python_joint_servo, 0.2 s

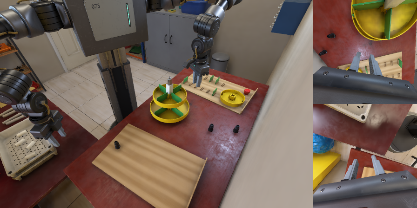R joints 93 63 -118 121 -66 -12 -89, 384 -405 140, 0 0 -100, -81 59 0, 40. L joints 101 42 -121 122 -65 -5 66, 434 291 186, 1 0 -100, -98 19 -1, 26. Torso joints 792. Base. Camera 938 -217 679, -65 34 -68, 50 87 -5
right.servo_j([1.615, 1.097, -2.068, 2.116, -1.159, -0.217, -1.546])
right.gripper.move(0.040)
left.servo_j([1.766, 0.732, -2.111, 2.123, -1.143, -0.088, 1.146])
left.gripper.move(0.026)
torso.move(0.792)
base.move(0.000, 0.000, 0.000)

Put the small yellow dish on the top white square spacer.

right.servo_j([1.613, 1.096, -2.068, 2.115, -1.158, -0.218, -1.546])
left.servo_j([1.755, 0.793, -2.166, 1.972, -1.089, -0.058, 0.844])
